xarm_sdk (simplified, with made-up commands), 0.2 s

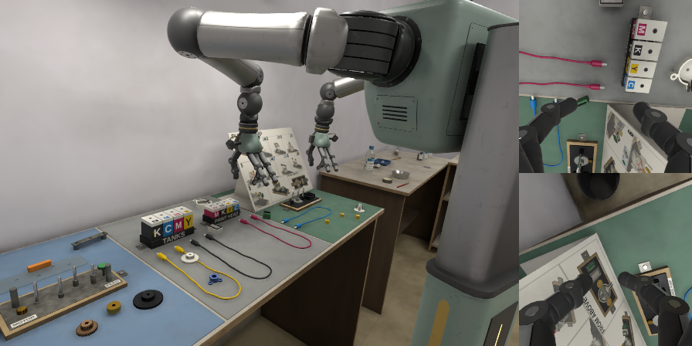R 643 -206 127, 9 0 -100, -100 -3 -9, 26, tips 0 -23 145, 23 102 129, 0 21 146, -23 102 129. L 484 230 150, 0 0 -100, 94 35 0, 59, tips 0 39 145, 23 -102 130, 0 -38 147, -23 -102 130. Base. Camera -353 705 427, 82 -51 -26, -52 -85 7
right.set_servo_cartesian([642.7, -205.9, 127.0, -174.7, -0.2, -88.1])
right.set_gripper_position(178)
right.move_thumb(0.0, -23.0, 145.2)
right.move_index(23.0, 102.0, 129.3)
right.move_middle(0.0, 21.0, 146.4)
right.move_ring(-23.0, 102.0, 129.3)
left.set_servo_cartesian([484.4, 230.2, 149.9, 179.8, 0.1, 110.3])
left.set_gripper_position(398)
left.move_thumb(0.0, 39.2, 144.9)
left.move_index(23.0, -101.9, 129.6)
left.move_middle(0.0, -37.6, 146.5)
left.move_ring(-23.0, -101.9, 129.6)
base.move(0.0, 0.0, 0.0)

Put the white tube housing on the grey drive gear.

right.set_servo_cartesian([641.9, -205.3, 127.7, -174.6, -0.3, -88.2])
right.set_gripper_position(179)
right.move_thumb(0.0, -23.2, 145.2)
right.move_index(23.0, 102.3, 129.1)
right.move_middle(0.0, 21.1, 146.3)
right.move_ring(-23.0, 102.3, 129.1)
left.set_servo_cartesian([483.5, 230.9, 150.3, 179.7, 0.2, 110.3])
left.set_gripper_position(400)
left.move_thumb(0.0, 38.9, 144.9)
left.move_index(23.0, -101.8, 129.6)
left.move_middle(0.0, -37.1, 146.5)
left.move_ring(-23.0, -101.8, 129.6)
base.move(4.5, -0.3, -0.6)
